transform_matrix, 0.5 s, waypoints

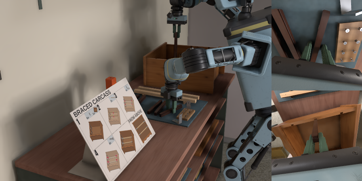R 465 -101 340, 0 0 -100, 100 -8 0, 13. L 402 284 22, 0 0 -100, -89 46 0, 29. Base. Camera 44 1826 750, 32 -88 -36, -94 -33 -2
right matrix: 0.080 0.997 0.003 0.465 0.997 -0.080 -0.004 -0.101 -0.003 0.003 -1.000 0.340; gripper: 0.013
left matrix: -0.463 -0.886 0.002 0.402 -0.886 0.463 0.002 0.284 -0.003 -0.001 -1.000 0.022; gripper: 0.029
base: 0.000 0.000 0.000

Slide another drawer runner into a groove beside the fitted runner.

right matrix: 0.080 0.997 0.002 0.463 0.997 -0.080 -0.003 -0.100 -0.002 0.002 -1.000 0.337; gripper: 0.000
left matrix: -0.463 -0.886 0.012 0.403 -0.886 0.463 0.004 0.284 -0.009 -0.008 -1.000 0.022; gripper: 0.000
